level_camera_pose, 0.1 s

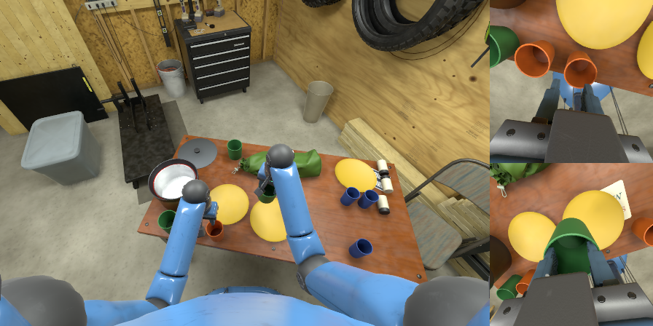R 91 689 389, -4 99 13, 90 9 -43, 48. L -142 763 288, 0 100 0, 100 0 -9, 35. Base. Head 0 54. Camera 927, 0 81 59, 100 0 0
R523672347496599513590509457048 L465691322500600500600500491035 B500500500 E500500

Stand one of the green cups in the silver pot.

R510671351496599509588508452051 L464691322500600500600500491035
